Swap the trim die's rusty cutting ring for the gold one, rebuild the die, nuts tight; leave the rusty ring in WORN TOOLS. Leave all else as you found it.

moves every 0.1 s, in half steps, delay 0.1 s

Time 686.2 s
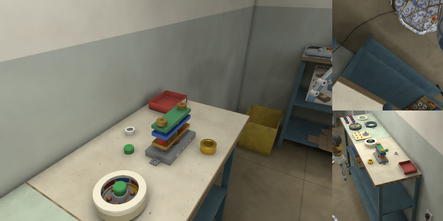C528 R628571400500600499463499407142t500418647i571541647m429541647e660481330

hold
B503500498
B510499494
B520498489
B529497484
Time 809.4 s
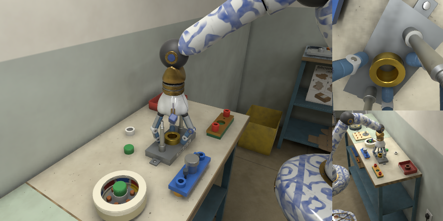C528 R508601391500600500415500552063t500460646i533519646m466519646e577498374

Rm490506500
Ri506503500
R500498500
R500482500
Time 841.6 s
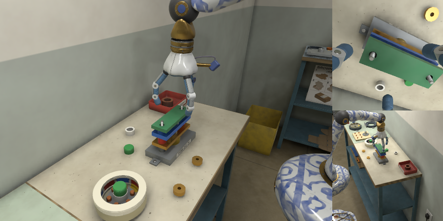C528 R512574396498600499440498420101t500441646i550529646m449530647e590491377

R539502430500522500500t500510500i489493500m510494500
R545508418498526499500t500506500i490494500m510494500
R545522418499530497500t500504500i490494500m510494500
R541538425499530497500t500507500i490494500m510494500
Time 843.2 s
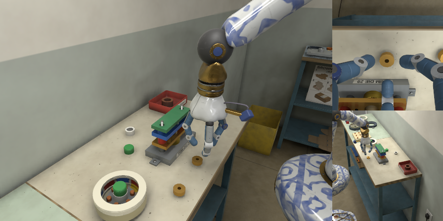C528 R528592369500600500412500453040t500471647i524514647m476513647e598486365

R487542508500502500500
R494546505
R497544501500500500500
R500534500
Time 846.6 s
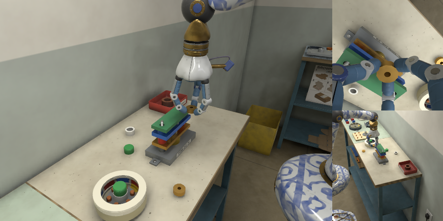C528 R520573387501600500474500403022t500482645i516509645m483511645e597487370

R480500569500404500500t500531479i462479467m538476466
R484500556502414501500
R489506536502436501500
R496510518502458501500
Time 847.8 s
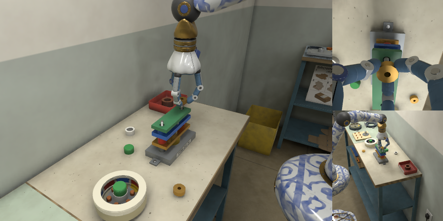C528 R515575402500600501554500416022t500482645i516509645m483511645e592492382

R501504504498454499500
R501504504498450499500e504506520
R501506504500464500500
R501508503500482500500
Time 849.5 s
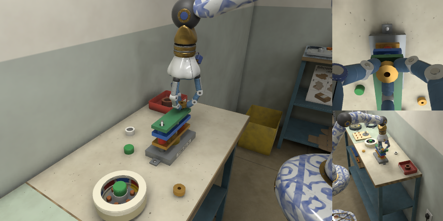C528 R515579403500600500535500406022t500481645i516509645m483510645e591493383

R501498503500612500500
R501500503500612500500
R501500503500612500500
R501498503502612501500
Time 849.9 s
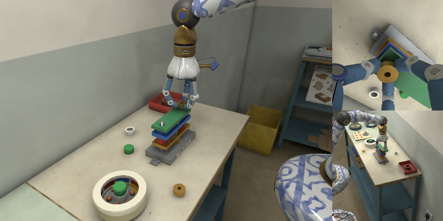C528 R515579403500600499454499411022t500482645i516509645m483511645e589492379

R501498503502612501500
R503498503499612502500
R503498505499612502500
R503500505500612500500
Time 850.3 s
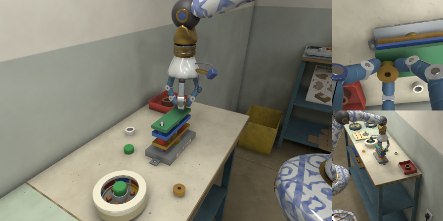C528 R515579403500600500403500475022t500482645i516509645m483511645e589491376

R503500503500612500500i461480466m537474465
R503498503500612500500
R503498503500614500500
R503500503500614500500
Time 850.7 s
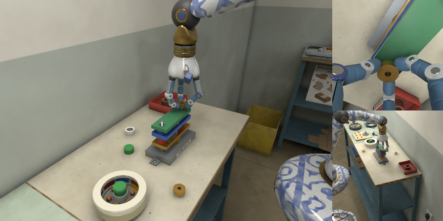C528 R515579403500600500416500554022t500482645i517508645m485511645e587491373

R503500503501612503500
R503498503501612503500t500531480i460482466m535473466
R503498503500612500500
R503500503500612500500
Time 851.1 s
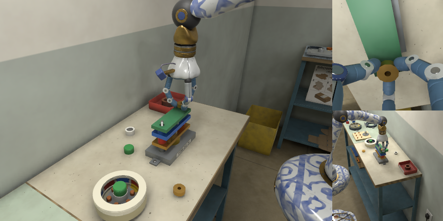C528 R515579403499600500485500599022t500481645i517508645m485511645e586491369

R505500504500612500500
R506498502500612500500
R504500501500612500500
R504500501500612500500
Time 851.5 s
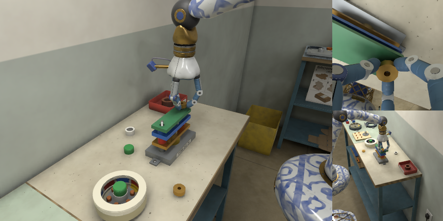C528 R515579403500600500563500578022t500481645i517508645m484510645e584491367

R504500501500610500500
R504500501502606501500t500525485i469485477m530480476
R504500501502576501500t500509496i488495494m512492494
R504500501500544500500t500499500i501500500m501500500
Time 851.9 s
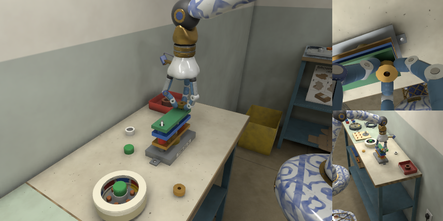C528 R515579403500600500600500507022t500480645i516508645m483509645e583492363

R502500501500520500500i501501500m500501500
Rt500499500i501501500m499501500
Ri501502500
Rt500498500i502502500m498501500
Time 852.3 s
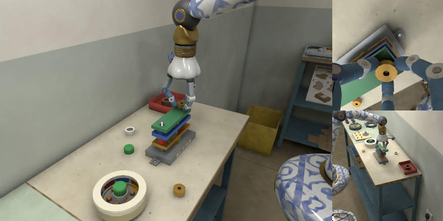C528 R516579403500600500599500487028t500477646i518509645m481511645e582492363

Rt500498499
R500500500500494500500
R500498500500470500500i502501500m499501500
R500496500501440498500t500499501i503502501m498501501
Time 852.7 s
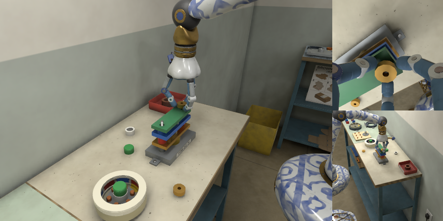C528 R516579403500600500600500491032t500475645i520511645m480512646e582492363

R500496500501414498500t500498501i503502501m497501501
R500498500500398500500t500498501i502502501
R501498503498390499500
R501498503501388498500i501501500m499501500
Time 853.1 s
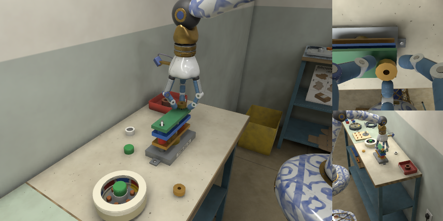C528 R516579403500600501584500555037t500473646i523513646m477513646e584491365

R500500500500390500500i501501500
R501500498500390500500
R500500500501390498500
R500500500501388498500
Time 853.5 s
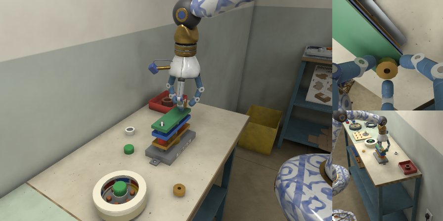C528 R516579403499600501516500599039t500473646i524514646m476514646e586491368

R500498500498388499500
R500498500498388499500
R499500502501388498500
R500500500501388498500
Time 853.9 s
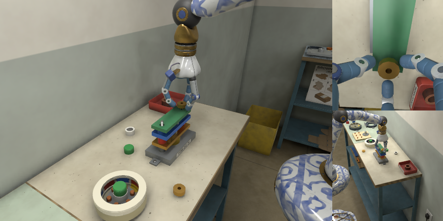C528 R516579403500600500437500578039t500473646i524514646m476514646e587491371

R500498500500390500500
R500498500500390500500
R500500500501390498500
R500500500501390498500
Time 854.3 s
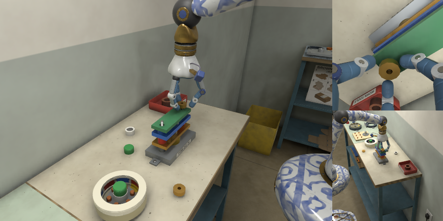C528 R516578403500600500400500506039t500473646i524514646m476514646e588491374

R500500500501388498500
R500500500499390497500
R500500500499388497500
R500498500500390500500
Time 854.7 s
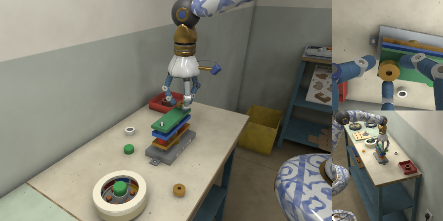C528 R516579403501600500429500430039t500473646i524514646m476514646e589492377

R500498500500388500500
R500498500500388500500
R499500502500390500500
R500500500501390498500
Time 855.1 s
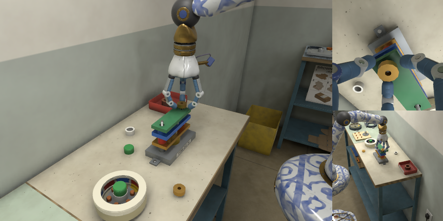C528 R516578403500600500505500400039t500473646i524514646m476514646e590492380

R500502500501390498500
R500502500500396500500t500502500i498499500m502499500
R502500501500422500500t500504500i496498500m504498500
R500500500500456500500
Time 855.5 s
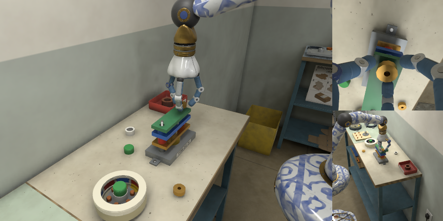C528 R516579403500600500574500433037t500474646i523513646m477513646e591493384

R500500500500482500500t500504500i496498500m504498500
Rt500499500i499500500m500499500
Rt500508497i489493495m512493495
R500500500t500519490i475486484m526485484
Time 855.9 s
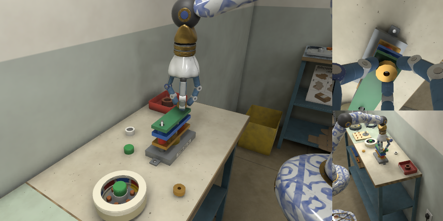C528 R516578403500600500582500443030t500477646i519511646m479512647e592493385

Rt500530482i465480471m537479470
R500498500500506500500t500529482i467481472m538479468
R500498500500530500500t500523487i473484480m532482477
R500498500500560500500t500521488i475485482m529483479
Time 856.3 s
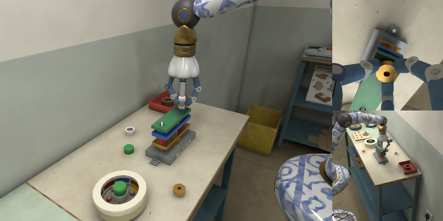C528 R516579403500600500579500439022t500481644i515509644m482511645e592493385

R502498501499586502500i474486482
R502498501499602502500t500523487i472486480m530480477
R499498502500610500500t500526485i468484476m533478473
R499498502500612500500t500529482i465482471m537477468
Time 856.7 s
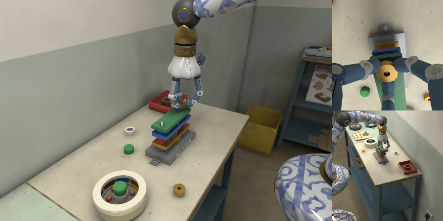C528 R516579403500600500525500403022t500481644i515509644m482511645e591492382

R501498503500612500500t500530481i464480469m538476466
R501498503500612500500
R501498503502612501500
R501498503501612503500
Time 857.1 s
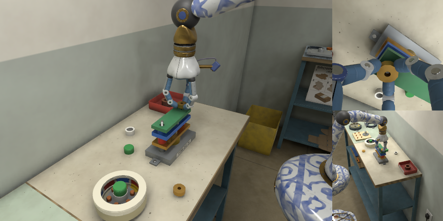C528 R516579403501600499444500417022t500482644i516509644m483512645e589492378

R501498504499610502500
R501498504500612500500
R501498504500612500500t500528482i463481469m536475467
R503498505500612500500
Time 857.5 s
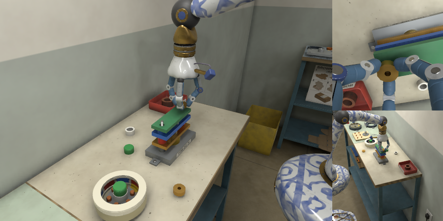C528 R515579403500600500401500485022t500482644i517508644m484512645e588491375

R503498503500612500500i463483470m534474468
R503498503502612501500
R503498505501614503500
R505498506499612502500
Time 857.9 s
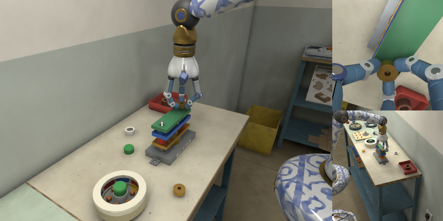C528 R515579403500600500422500563022t500481644i516509644m483511645e587491372

R505498504500612500500t500528482m534475469
R505498504500612500500
R505498504500612500500
R505498504500612500500
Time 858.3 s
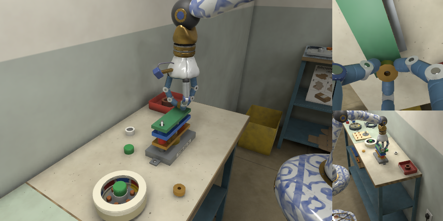C528 R515579403499600500496500600022t500481644i516509644m483510645e586491369

R506498502500610500500
R506498502500612500500t500529481m535476468
R506498502500612500500t500530481i463483469m535476467
R506498500500612500500
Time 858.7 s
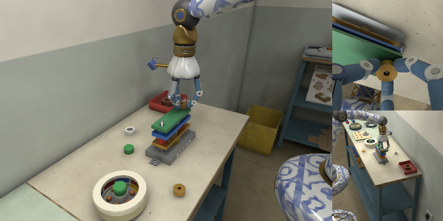C528 R515579403499600500571501571022t500480644i515508644m483510645e584491366

R504498499500612500500
R504498499501606498500t500524486i470486478m530480477
R504498499501576498500t500509496i489494494m512493494
R504498499500544500500t500499500i501500500m501500500
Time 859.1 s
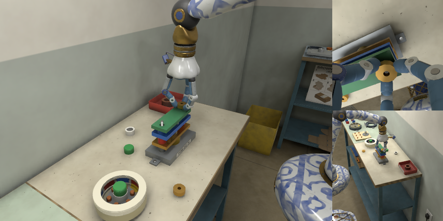C528 R515579403500600500600500500022t500480645i515509644m482509645e582492363

R503498499500518500500t500499500m500501500
Rt500499500i501501500m499501500
Rt500499500i501502500m499501500
Rt500499499m498500499
R500500500500496500500m499500499
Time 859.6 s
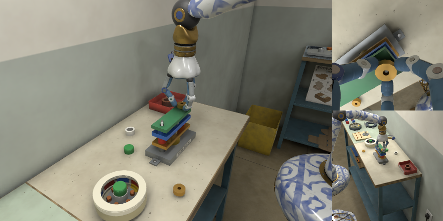C528 R516579403500600500599500487028t500477645i518509645m480511646e582492362

R500498500500470500500
R502496501500440500500
R502498501500414500500
R500500500501398498500
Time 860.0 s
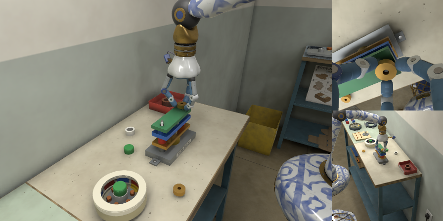C528 R516579403500600500600500510030t500476644i518511645m479511645e583492363

R500498500501390498500t500501500
R500498500500388500500
R500500500500388500500
R500500500500388500500
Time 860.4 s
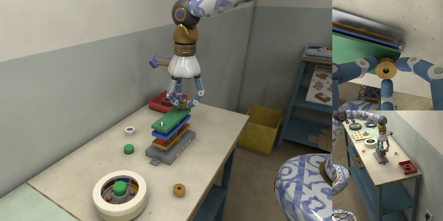C528 R516578403500600501563500578030t500476645i518511645m479511645e584491366

R500500500501390498500t500501500
R500500500499388497500
R500500500499388497500i500498499
R500500500500390500500
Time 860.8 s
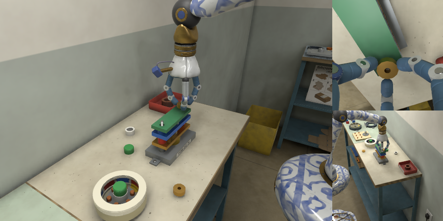C528 R516579403500600500484500599030t500476645i519512645m479511645e586491369

R502498501500390500500
R502498501501390498500i499497499
R500500500501388498500t500501500
R501500498498388499500i498496499
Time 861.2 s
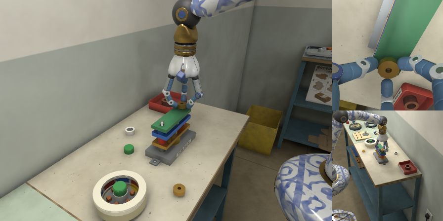C528 R516578403500600500416500554031t500477645i520512645m479511645e587491372

R502500501498390499500i497496498
R502500501501390498500i497497499
R502500501501390498500
R501500503501388498500i497496499
